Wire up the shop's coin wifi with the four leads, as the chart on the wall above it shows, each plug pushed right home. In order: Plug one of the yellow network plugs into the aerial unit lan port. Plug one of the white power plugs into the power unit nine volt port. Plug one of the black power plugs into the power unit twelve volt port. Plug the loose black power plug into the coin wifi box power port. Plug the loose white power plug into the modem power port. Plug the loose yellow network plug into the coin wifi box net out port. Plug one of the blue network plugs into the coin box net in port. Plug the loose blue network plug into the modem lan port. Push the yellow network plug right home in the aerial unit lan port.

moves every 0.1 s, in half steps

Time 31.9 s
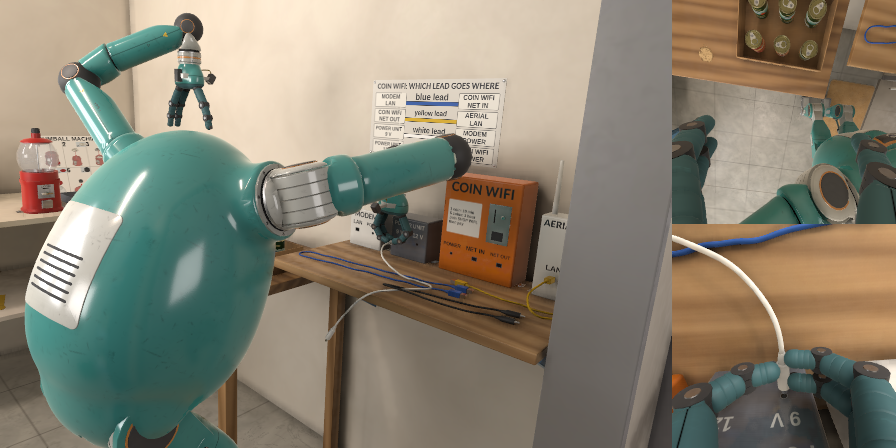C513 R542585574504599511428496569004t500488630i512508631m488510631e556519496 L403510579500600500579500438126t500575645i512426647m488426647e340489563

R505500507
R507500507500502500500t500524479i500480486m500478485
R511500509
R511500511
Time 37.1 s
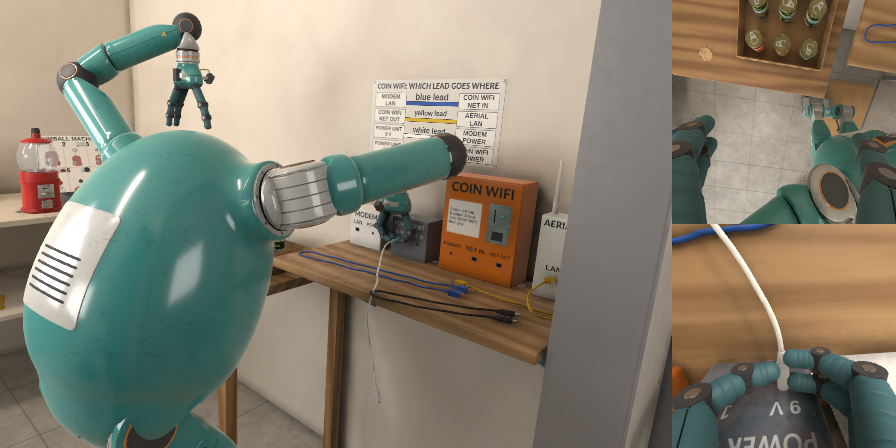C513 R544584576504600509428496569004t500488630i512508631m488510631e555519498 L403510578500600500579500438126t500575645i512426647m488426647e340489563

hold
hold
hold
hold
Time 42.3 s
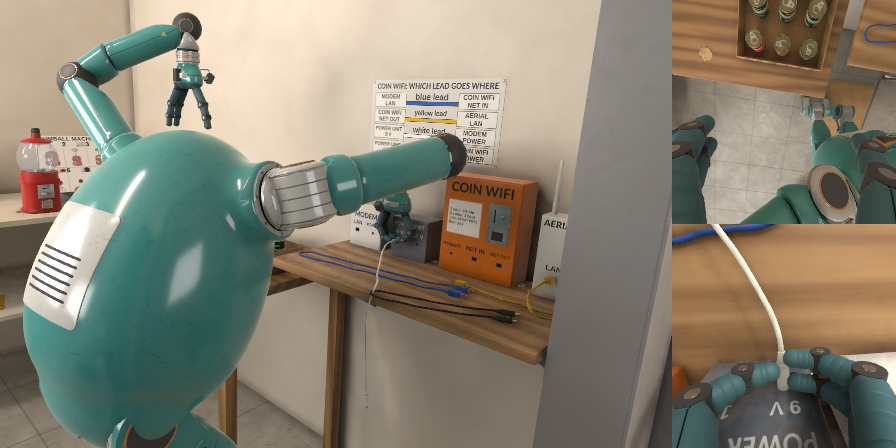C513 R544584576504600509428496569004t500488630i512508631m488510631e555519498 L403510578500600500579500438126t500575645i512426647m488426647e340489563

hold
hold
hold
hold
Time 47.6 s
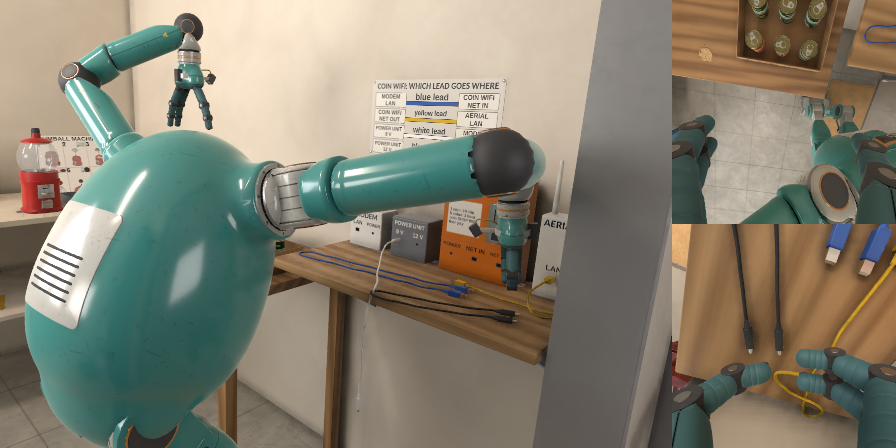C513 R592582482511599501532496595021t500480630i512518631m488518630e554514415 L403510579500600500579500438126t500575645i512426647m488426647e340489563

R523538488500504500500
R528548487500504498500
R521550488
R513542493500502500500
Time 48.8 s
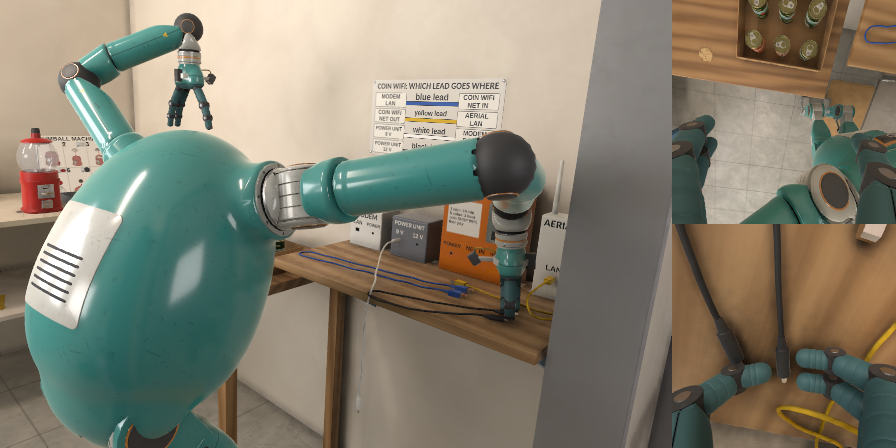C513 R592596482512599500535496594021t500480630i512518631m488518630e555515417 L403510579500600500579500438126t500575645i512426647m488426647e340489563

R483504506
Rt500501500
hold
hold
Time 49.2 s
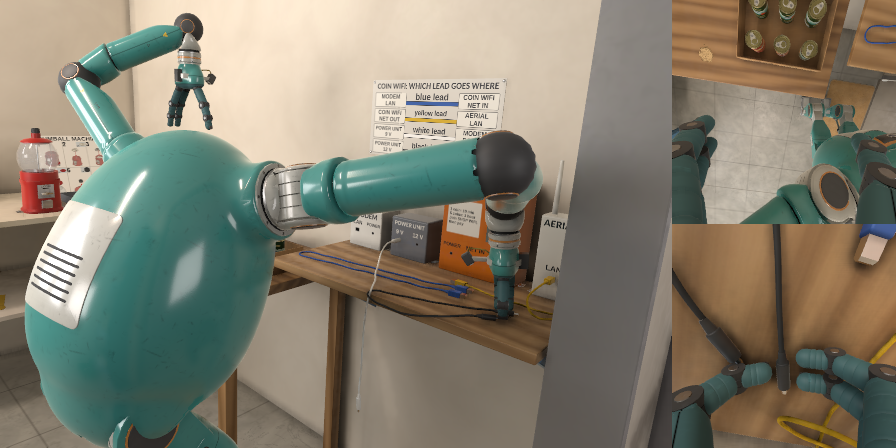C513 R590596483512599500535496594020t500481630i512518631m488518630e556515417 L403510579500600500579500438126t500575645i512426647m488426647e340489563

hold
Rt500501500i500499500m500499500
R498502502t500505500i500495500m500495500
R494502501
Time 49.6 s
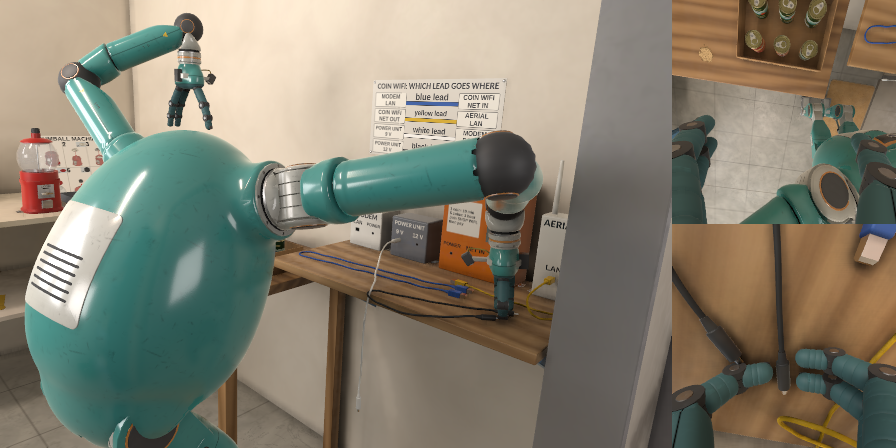C513 R590596483511599500535496594018t500482630i512517631m488517630e556515417 L403510579500600500579500438126t500575645i512426647m488426647e340489563

Ri500495500m500495500
Rt500503500i500495500m500495500
Rt500503500i500495500m500495500
Rt500503500i500495500m500495500
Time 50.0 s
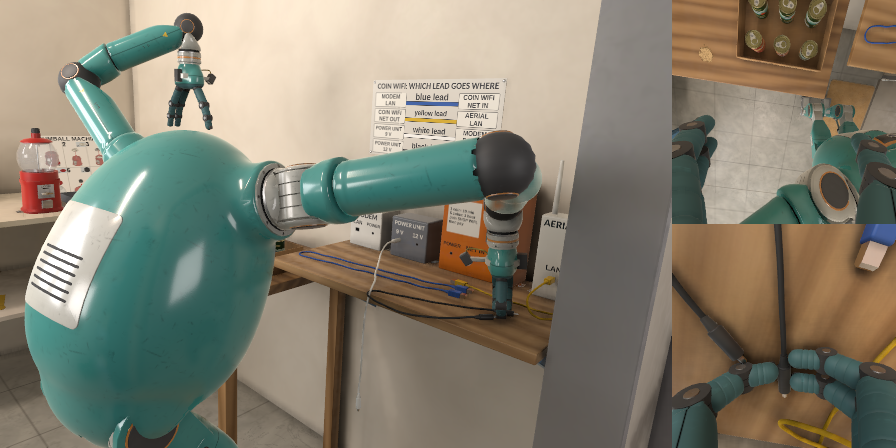C513 R589597483511599500535496594008t500487630i512511630m488512631e555515417 L403510579500600500579500438126t500575645i512426647m488426647e340489563

Rt500498500i500495500m500501500
Rt500508494i500494496m500493496
Rt500518487i500486491m500485491
Rt500525480i500481486m500479486
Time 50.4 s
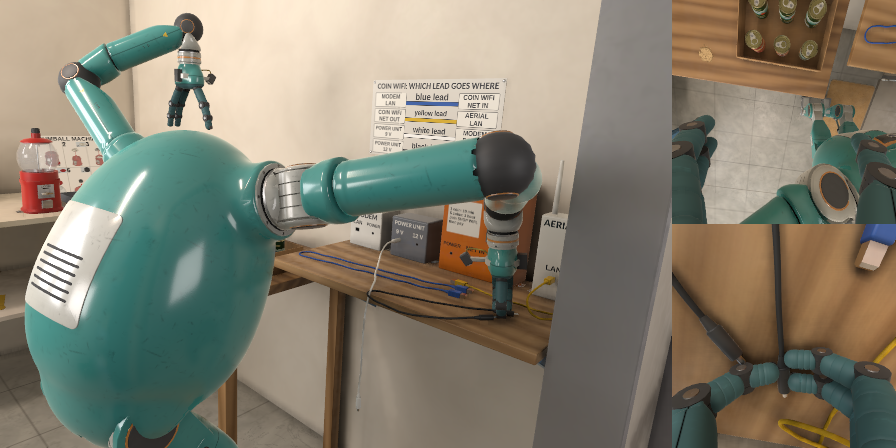C513 R589597483511599500535496594004t500488628i512508630m488510630e555515417 L403510579500600500579500438126t500575645i512426647m488426647e340489563

R500492500t500523482
R500480502m500479487
R497462506500494500500
R495446512500488500500t500523481i500481487
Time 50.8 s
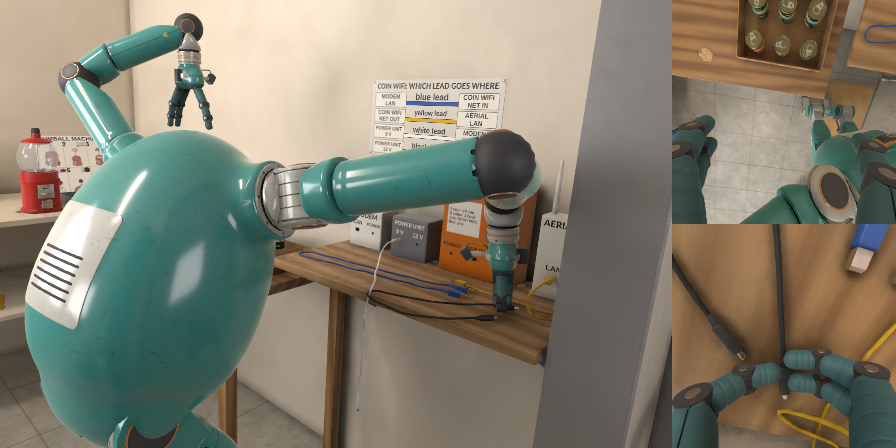C513 R589594483511599500534496594003t500489629i512508630m488510630e555515416 L403510579500600500579500438126t500575645i512426647m488426647e340489563

R480438534500476500500m500479486
R464440558500466502500
R453458581500462502500
R444476595500460502500
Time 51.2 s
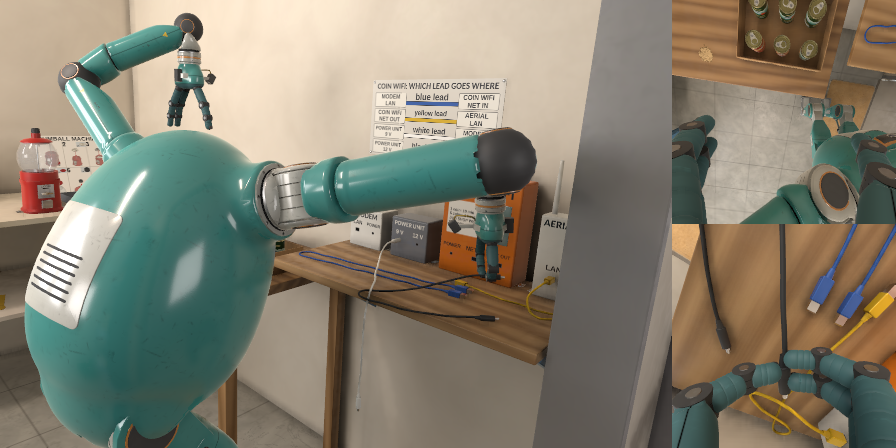C513 R582580495510599503511496599003t500489629i512508630m488510631e557514421 L403510579500600500579500438126t500575645i512426647m488426647e340488563

R441490600500458500500
R441498600500458500500
R439502600500458502500e525498587
R439504598500458502500
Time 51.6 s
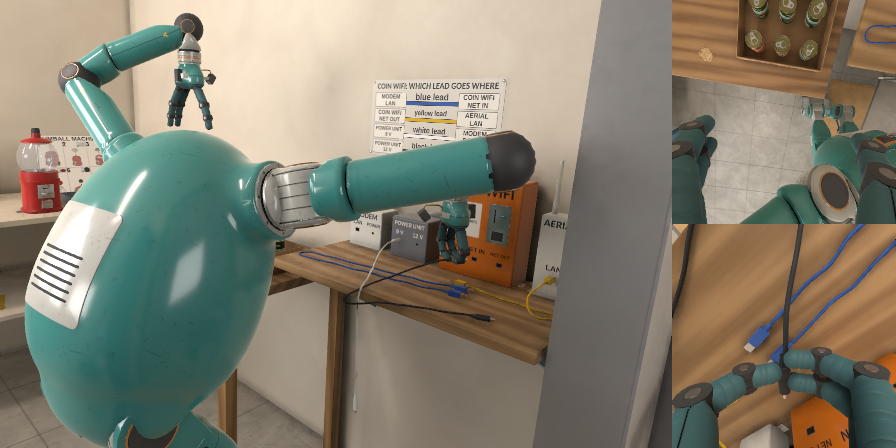C513 R570579514509599505483496598003t500489629i512508630m488510631e564515440 L403510579500600500579500438126t500575645i512426647m488426647e340488563

R441502598502458502500
R441502600502458502500
R441500600500458502500
R443502599500460500500e493504604
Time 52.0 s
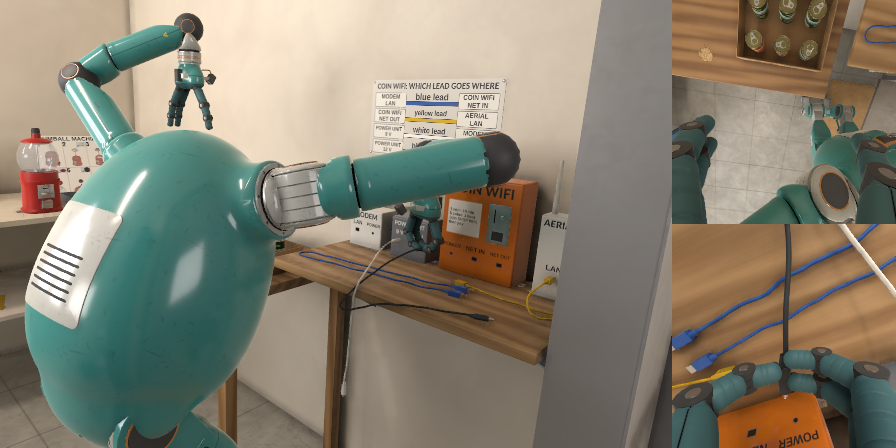C513 R555579539505600507449496586003t500489629i512508630m488510631e566517462 L403510579500600500579500438126t500575645i512426647m488426647e340488563

R454508594500462500500
R471514585500466502500
R495522568502476502500
R513526548502486500500
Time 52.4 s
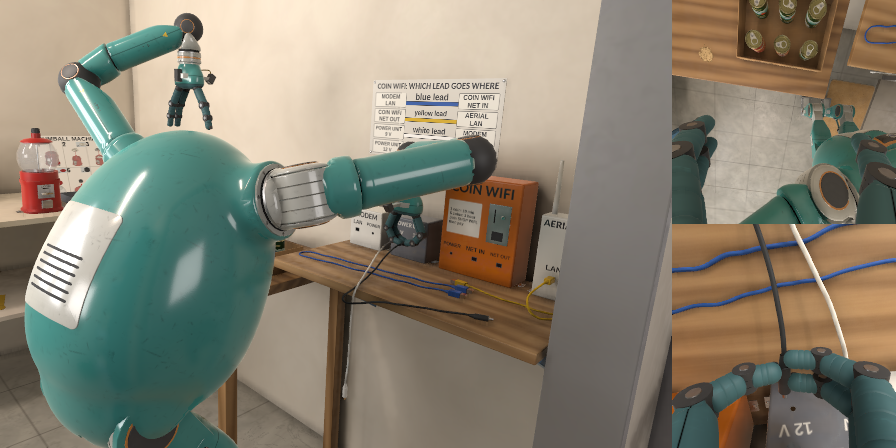C513 R548582558503600508430496571003t500489629i512508630m488510631e563520480 L403510579500600500579500438126t500575645i512426647m488426647e340489563

R517522528
R512514515
R508506505
hold
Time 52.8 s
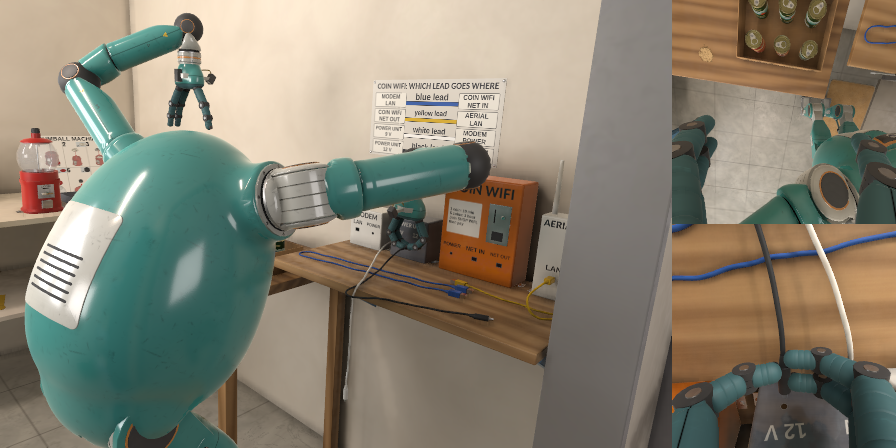C513 R551586562503600508428496569003t500489629i512508630m488510631e562522484 L403510579500600500579500438126t500575645i512426647m488426647e340489563

hold
R500500500
hold
hold
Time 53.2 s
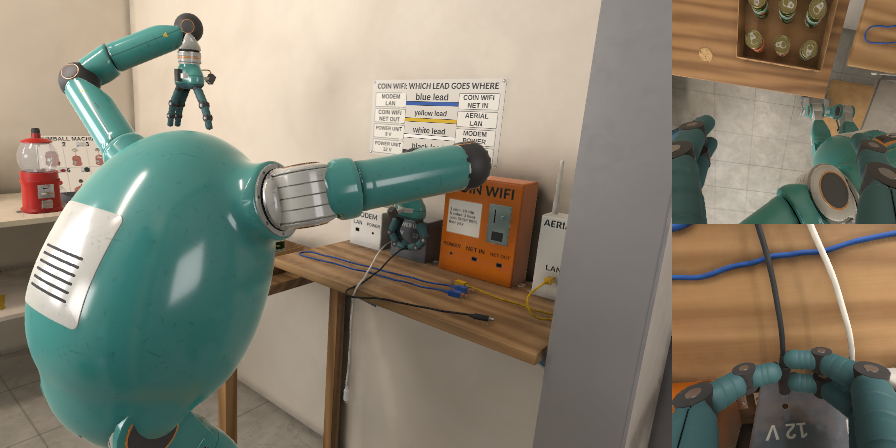C513 R551586562503600508428496569003t500489629i512508630m488510631e562522484 L403510579500600500579500438126t500575645i512426647m488426647e340489563

hold
hold
R502498502
R504498504498498502500
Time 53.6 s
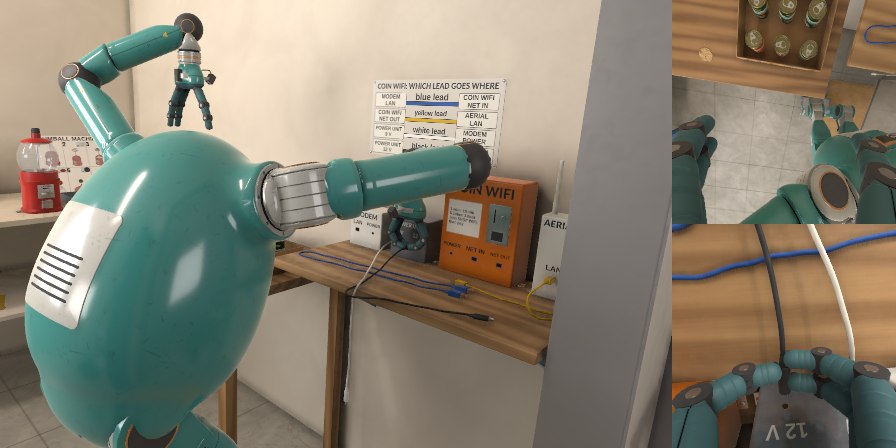C513 R551586562503600508428496569003t500489629i512508630m488510631e562522484 L403510579500600500579500438126t500575645i512426647m488426647e340489563

R506498505498498504500
R508498505498498504500
R507498507
R505500507
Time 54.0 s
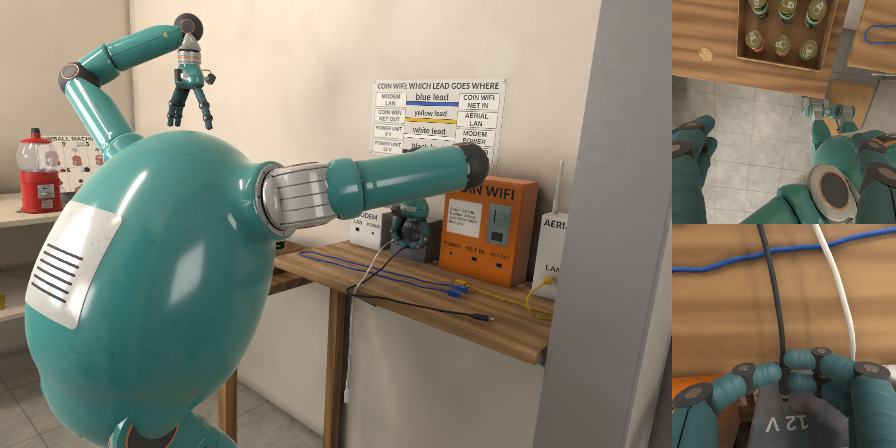C513 R553585563500600507427496568003t500489629i512508630m488510631e562522485 L403510579500600500579500438126t500575645i512426647m488426647e340489563

R505500507
R507500507
R507500507
R509500509
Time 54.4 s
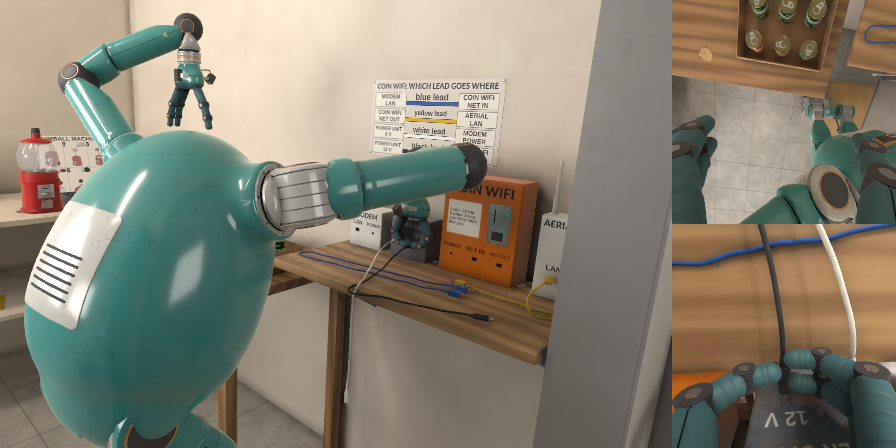C513 R554585564500600506427496568003t500489629i512508630m488510631e561523486 L403510579500600500579500438126t500575645i512426647m488426647e340489563

R513498511
R515498512
R517498514
R518498516
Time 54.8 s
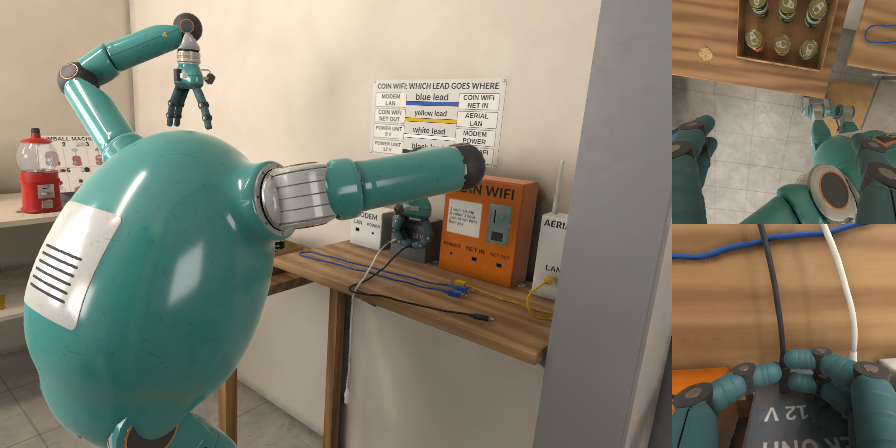C513 R555585565500600506427496568003t500489629i512508630m488510631e561523487 L403510579500600500579500438126t500575645i512426647m488426647e340489563

R517498514
R520496516
hold
R520496516
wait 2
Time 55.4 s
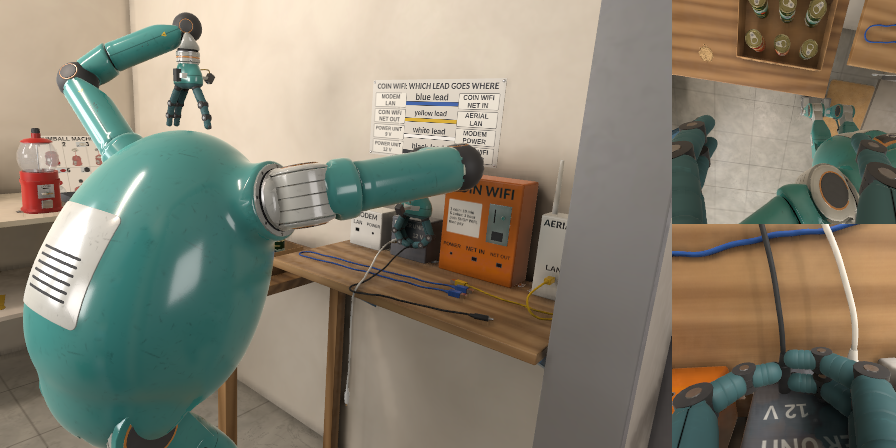C513 R555585565500600506427496568003t500489629i512508630m488510631e561524488 L403510578500600500579500438126t500575645i512426647m488426647e340489563

R509498507t500521483i500482488m500480487e500492496
R500500500t500512491i500491494m500490493e501488492
R500500500t500498499i500504499m500502498e500494496
R500500502t500491502i500510501m500508500
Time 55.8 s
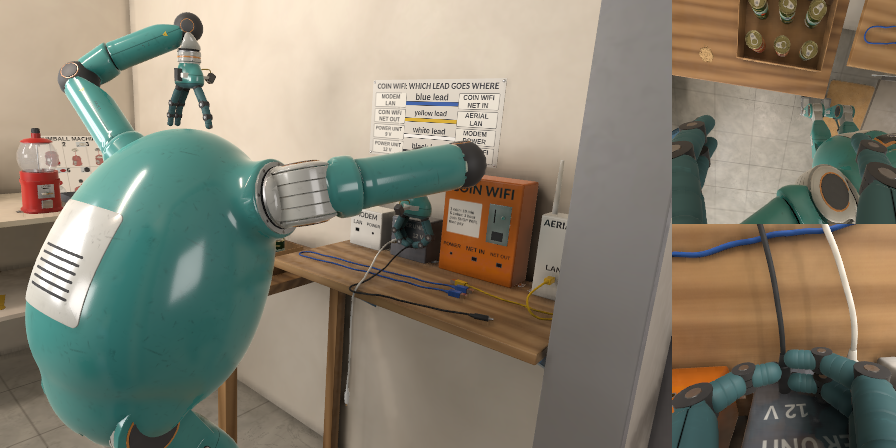C513 R555585565501600507427496568004t500489629i512509630m488510630e561522487 L403510579500600500579500438126t500575645i512426647m488426647e340488563

Rt500490501i500511500m500509500
R500496502t500491501i500509501m500508501
R498488498t500497499i500503500m500503500
R493476489500502500500
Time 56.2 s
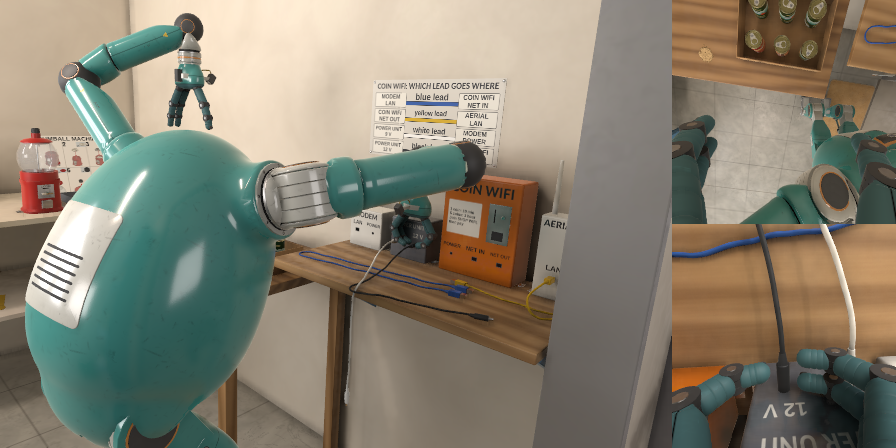C513 R555584565500600507427496568023t500479630i512519630m488519630e561522487 L403510579500600500579500438126t500575645i512426647m488426647e340488563

R481466468500514500500t500502500m500499500
R474466443500526500500
R493480415502538498500
R517494393500546498500
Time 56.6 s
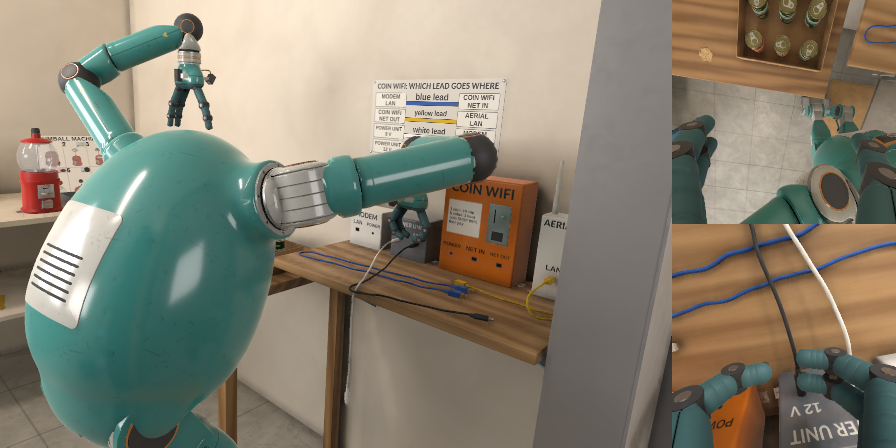C513 R551578553503600508441495580020t500481630i512518630m488518630e564518476 L403510579500600500579500438126t500575645i512426647m488426647e340488563

R531500383500548500500
R534502385500548500500e504484388
R536502385500550498500
R536502385498550498500
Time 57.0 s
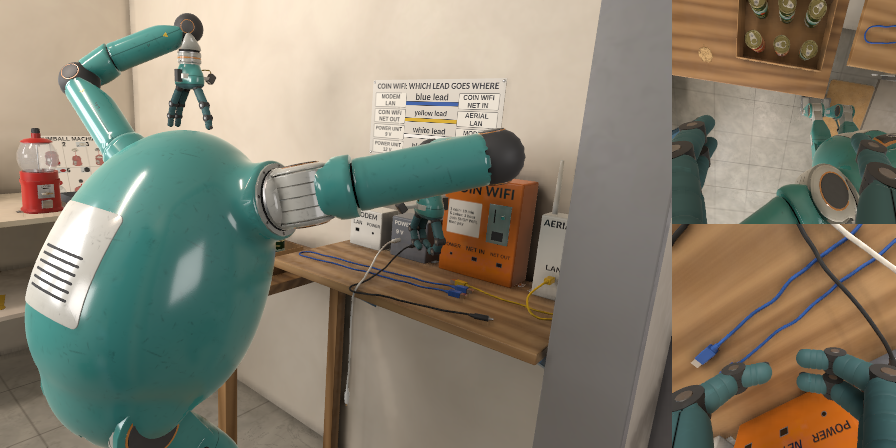C513 R559578528506600507474495596020t500481630i512518630m488518630e565515450 L403510579500600500579500438126t500575645i512426647m488426647e340489563

R538502385498548500500
R538502387498548500500
R536500385498548498500
R536502387498548498500
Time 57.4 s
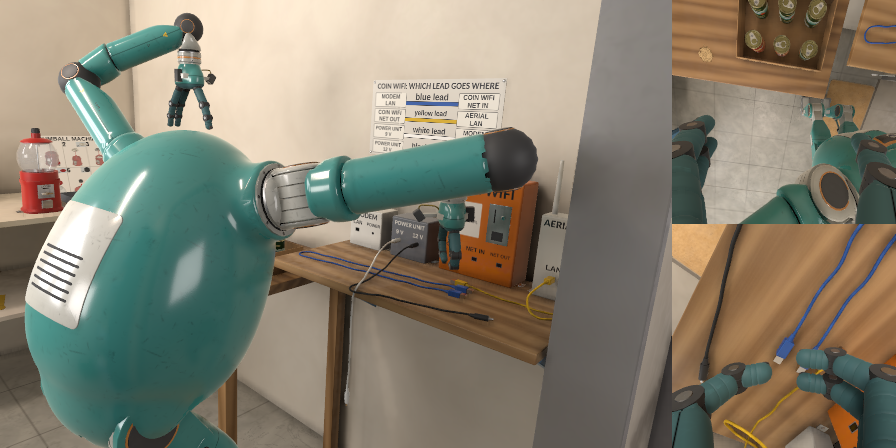C513 R567579503509600504511495599020t500481630i512518630m488518630e559514426 L403510579500600500579500438126t500575645i512426647m488426647e340489563

R535504395498546498500
R530508409498540498500
R524510424498528498500
R520510442498516500500
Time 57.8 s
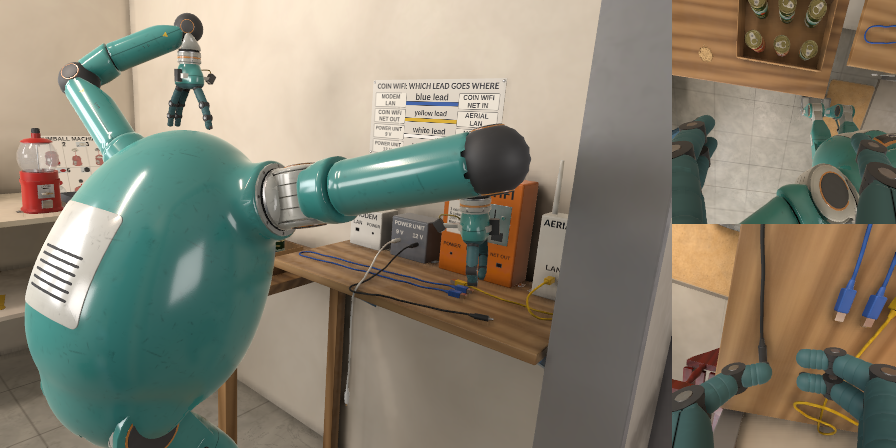C513 R574580482511599500539495592020t500481630i512518630m488518630e550513410 L403510579500600500579500438126t500575645i512426647m488426647e340489563

R514508461500508500500e481504474
R509504477
R503502490
hold
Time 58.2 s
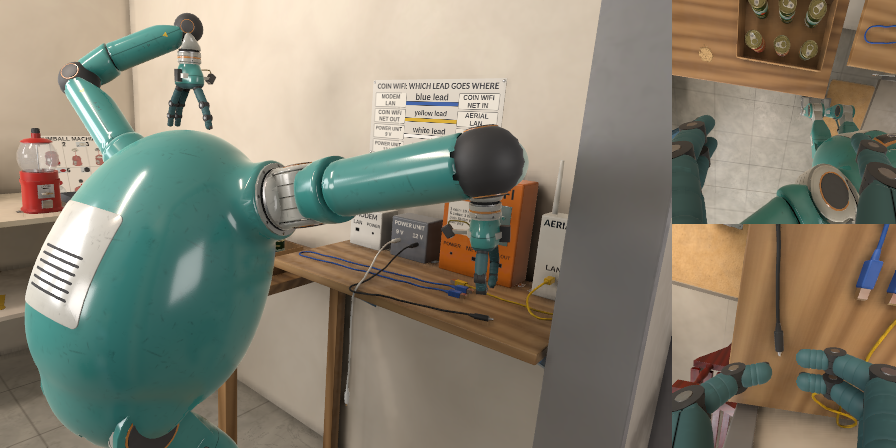C513 R576581476511599500542495590020t500481630i512518630m488518630e547513406 L403510579500600500579500438126t500575645i512426647m488426647e340488563

R500500500
hold
R500502500
R498512500
R494524501498500500500
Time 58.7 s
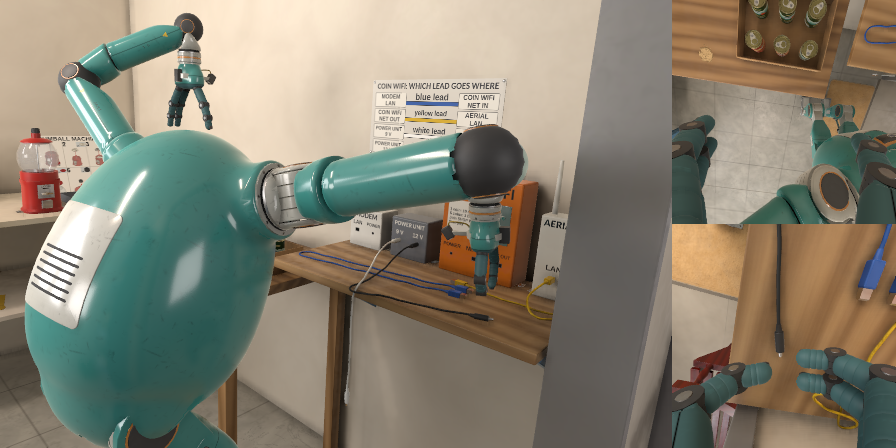C513 R576582476511599500542495590020t500481630i512518630m488518630e547513406 L403510579500600500579500438126t500575645i512426647m488426647e340488563

R492540501498502500500
R492550501
R494548499
R496538500
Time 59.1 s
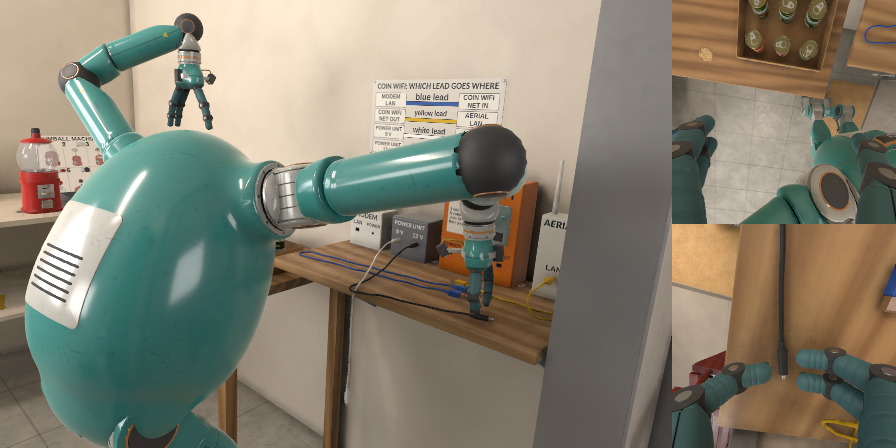C513 R574592476511599499543496590020t500481630i512518630m488518630e548513408 L403510579500600500579500438126t500575645i512426647m488426647e340488563

R498526500
R500514500
R500506500
hold
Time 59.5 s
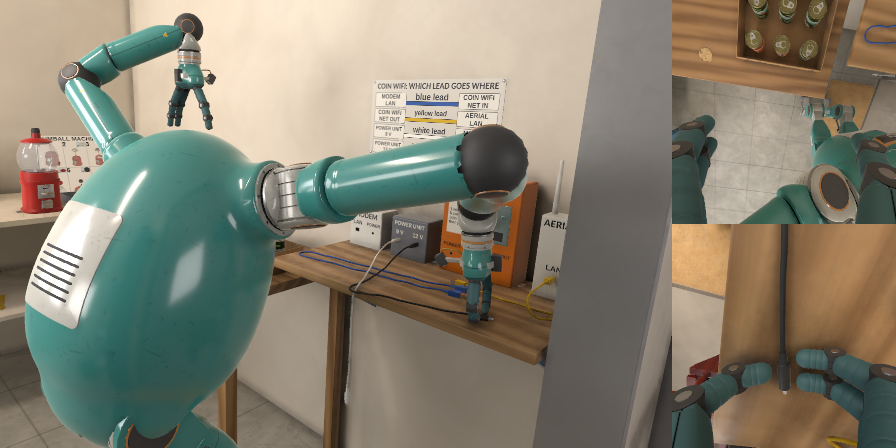C513 R574596476511599499543496590020t500481630i512518630m488518630e549513409 L403510579500600500579500438126t500575645i512426647m488426647e340488563

hold
R500502500t500504500i500496500m500496500
R498504500i500495500m500495500
Rt500504500
Rt500503500i500495500m500495500
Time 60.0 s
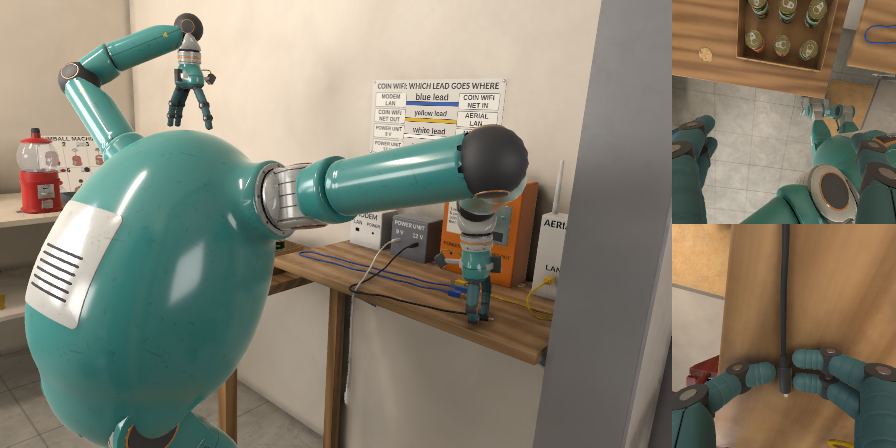C513 R574597476511599499543496590013t500485630i512515630m488514630e549513409 L403510579500600500579500438126t500575645i512426647m488426647e340488563

Rt500503500i500495500m500495500
Rt500503500i500495500m500495500
Rt500504500i500495500m500495500
Rt500503497i500497498m500497498
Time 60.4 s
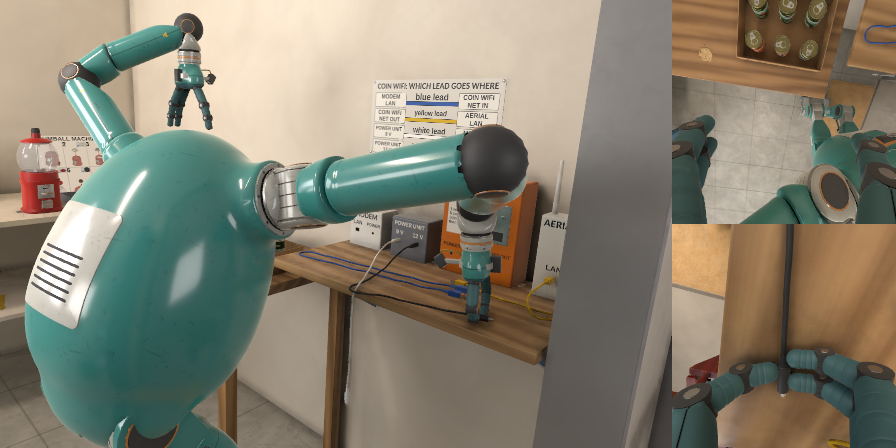C513 R574596476511599499543496590006t500487630i512510631m488510631e549513409 L403510579500600500579500438126t500575645i512426647m488426647e340488563

Rt500514490i500489493m500489493
Rt500522483i500482488m500481488
R502492500t500524481i500480486m500480486
R500478500500498500500i500481488
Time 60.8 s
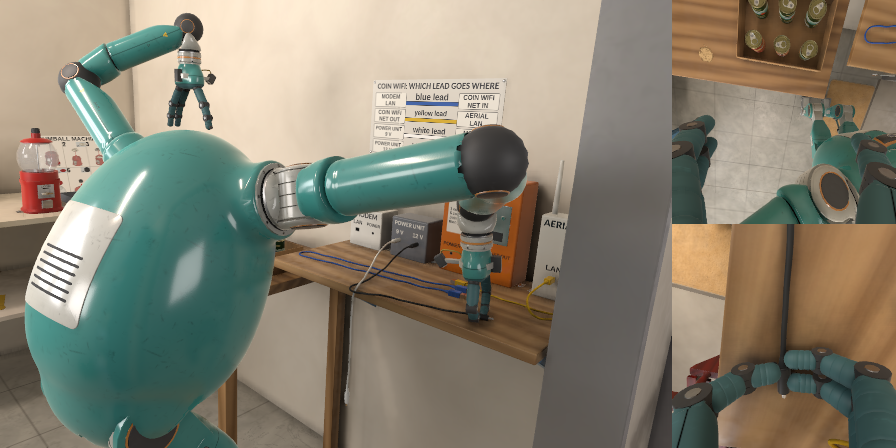C513 R574596476511599499543496590003t500489629i512508629m488510630e549513408 L403510579500600500579500438126t500575645i512426647m488426647e340488563

R499458506500488500500m500479486
R498444518500478500500
R493438546500464500500i500480487
R488442575498450498500
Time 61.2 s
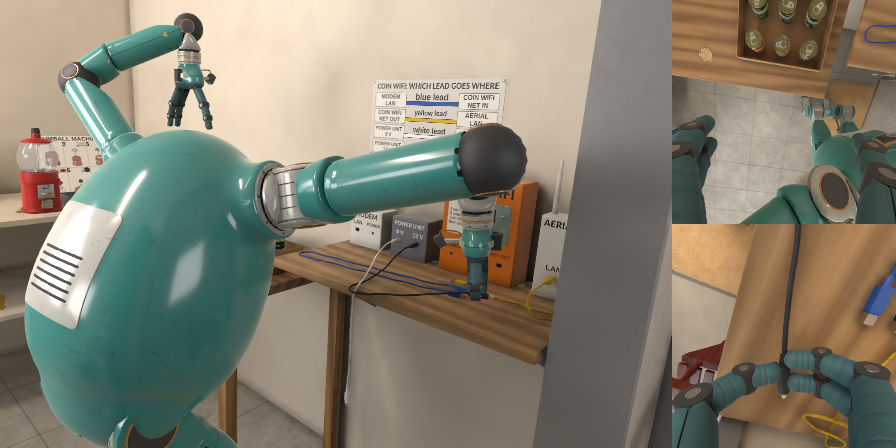C513 R573585481512599501528496596003t500489629i512508630m488510631e549513409 L403510579500600500579500438126t500575645i512426647m488426647e340488563

R485460599498444498500
R482480613500442498500
R481494619500442498500
R481500621502440498500e541504603
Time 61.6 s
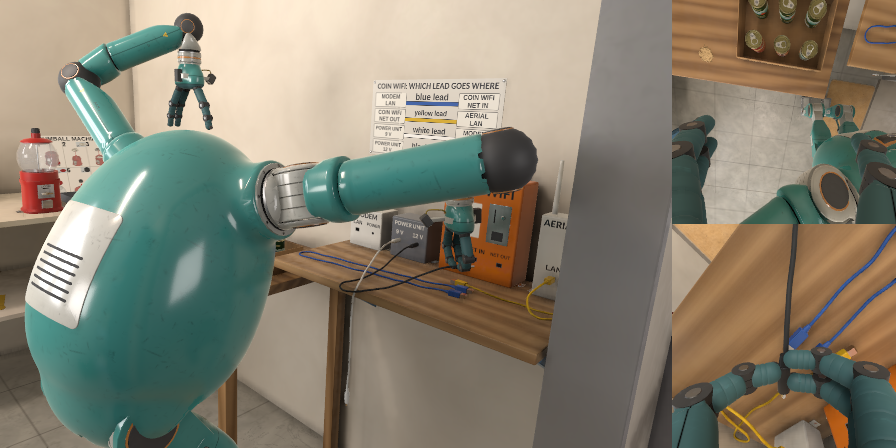C513 R570579504512599505484497599003t500489629i512508630m488510631e560514427 L403510579500600500579500438126t500575645i512426647m488426647e340488563

R479502620502440500500e533504604
R481502617502442498500e523502601
R490510608502446498500
R500516597502450498500
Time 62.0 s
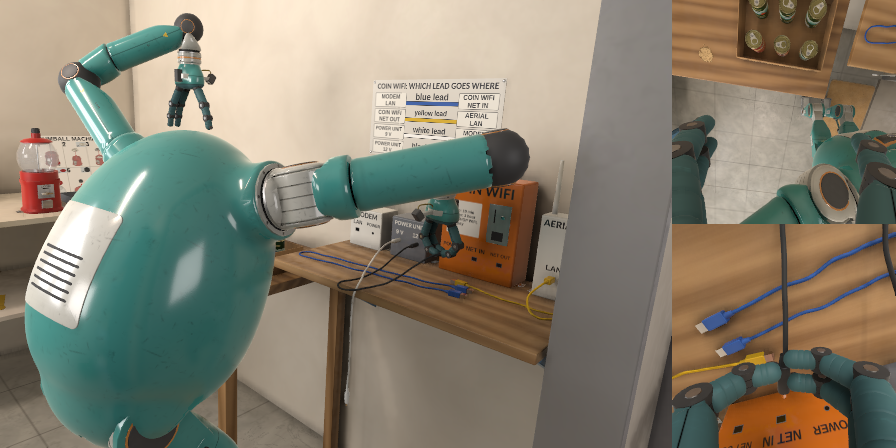C513 R566580530509599511443496582003t500489629i512508630m488510631e566515450 L403510579500600500579500438126t500575645i512426647m488426647e340488563

R512524574502462500500
R521528550502476500500
R519522528502488498500
R514514516
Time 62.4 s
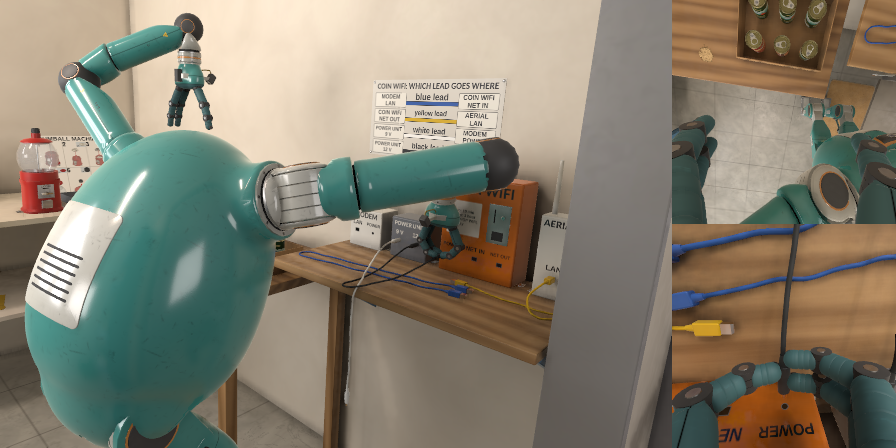C513 R569585542507599513428496569003t500489629i512508630m488510631e566519461 L403510579500600500579500438126t500575645i512426647m488426647e340489563

R507506507
hold
hold
hold
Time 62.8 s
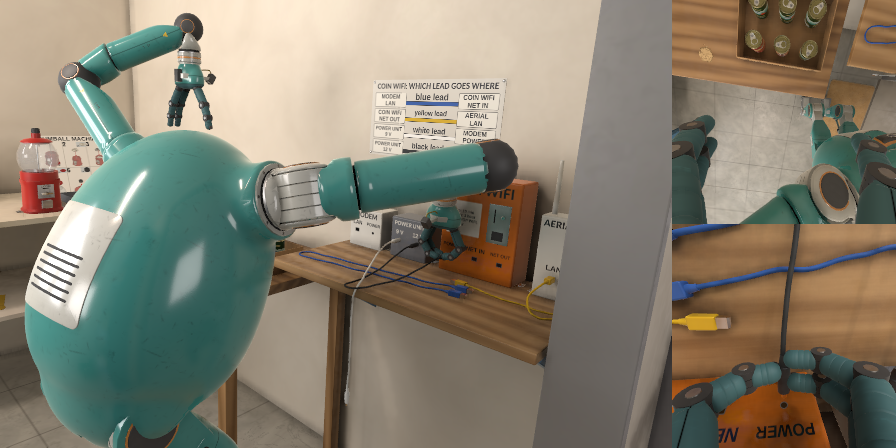C513 R570586543507599513427496569003t500489629i512508630m488510631e567520462 L403510579500600500579500438126t500575645i512426647m488426647e340489563

R504500500498498504500
R506498503493498507500
R507498507491496507500
R507496507491496507500
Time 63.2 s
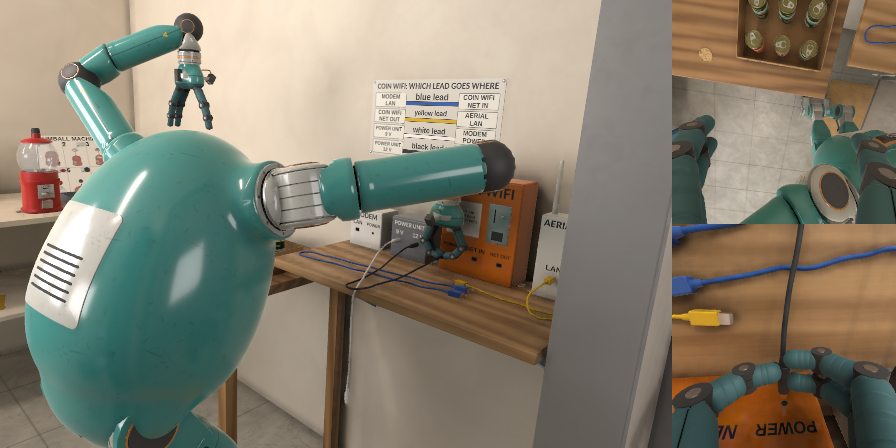C513 R571586544503600509426496567003t500489629i512508630m488510631e566520464 L403510579500600500579500438126t500575645i512426647m488426647e340489563

R508496505495498508500
R505498507
R505500507
R507500507
